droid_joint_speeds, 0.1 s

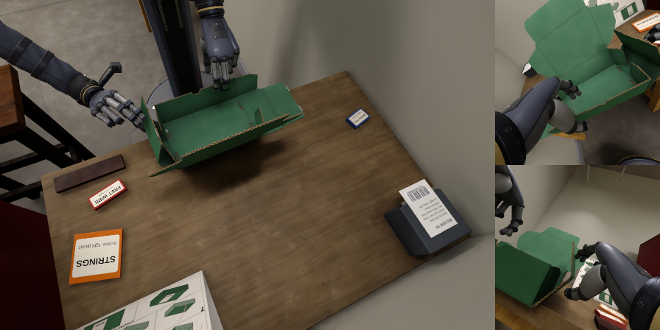R joints 16 51 -80 86 63 67 -13, 442 -193 82, 79 50 -35, 35 11 93, 68, tips 15 5 124, 24 88 126, 6 89 125, -10 40 66, -21 39 60. L joints 0 12 -48 122 -21 -82 54, 390 13 102, 10 -14 -98, -99 -6 -9, 58, tips 15 -10 125, 24 -82 126, 6 -82 126, -10 -41 64, -22 -40 58. Torso joints 802. Base. Camera 844 -111 631, -35 19 -92, 39 92 5

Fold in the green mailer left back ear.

[0.00, 0.00, 0.00, 0.00, 0.00, 0.00, 0.00, 0.28, 0.000, 0.000, 0.000, 0.000, 0.000, 0.000, 0.000, 0.000, 0.000, 0.000, 0.000, 0.000, 0.000, 0.000, 0.000, 0.24, 0.20, 0.52, -0.04, 1.02, -0.03, -0.03, 0.00, -0.001, 0.063, -0.011, -0.010, -0.049, 0.003, -0.002, -0.081, -0.001, 0.000, 0.000, 0.000, 0.010, 0.007, 0.016, 0.001, 0.000, 0.000, 0.00]
